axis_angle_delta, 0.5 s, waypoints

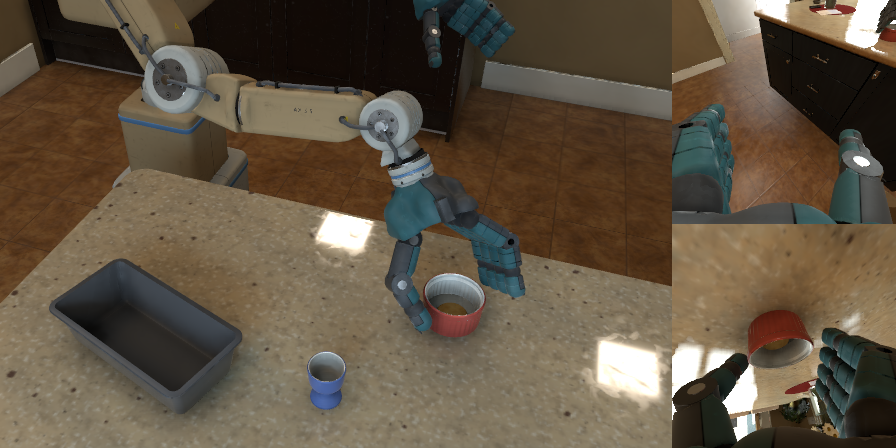R 750 -494 58, 52 -30 -80, 72 65 23, 103, tips 0 -66 181, 43 63 184, 14 63 184, -14 63 184, -43 63 184. L 628 262 81, 66 -51 -55, -62 -78 -2, 156, tips 0 97 180, 43 -93 183, 14 -93 183, -14 -93 183, -43 -93 183. Camera 772 -1182 741, -22 73 -64, 95 31 2

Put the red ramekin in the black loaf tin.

right position: -0.3 0.0 0.2; rotation: 0.70 -0.02 -0.72 2.1; gripper: 7.7; thumb: 0.0 1.4 0.0; index: 0.0 -1.5 0.0; middle: 0.0 -1.5 0.0; ring: 0.0 -1.5 0.0; little: 0.0 -1.5 0.0
left position: 0.0 0.0 0.0
